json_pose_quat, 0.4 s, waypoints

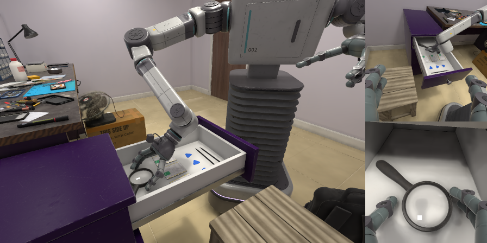R 593 -418 20, 54 -53 -65, -65 -76 8, 93, tips 0 -57 145, 12 46 147, -12 60 147. L 448 80 345, 33 -79 -52, -89 -44 11, 126, tips 0 75 145, 12 -74 147, -12 -74 147. Camera 1001 -160 423, -88 -24 -42, -25 97 -3
{"right": {"position": [0.593, -0.418, 0.020], "rotation": [0.177, 0.857, -0.301, 0.379], "gripper": 0.093, "thumb": [0.000, -0.057, 0.145], "index": [0.012, 0.046, 0.147], "middle": [-0.012, 0.060, 0.147]}, "left": {"position": [0.448, 0.080, 0.345], "rotation": [0.298, 0.754, -0.436, 0.391], "gripper": 0.126, "thumb": [0.000, 0.075, 0.145], "index": [0.012, -0.074, 0.147], "middle": [-0.012, -0.074, 0.147]}}

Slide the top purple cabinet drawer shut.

{"right": {"position": [0.593, -0.417, 0.031], "gripper": 0.092, "thumb": [0.000, -0.055, 0.145], "index": [0.012, 0.053, 0.147], "middle": [-0.012, 0.054, 0.147]}, "left": {"position": [0.448, 0.091, 0.346], "rotation": [0.298, 0.753, -0.436, 0.392]}}
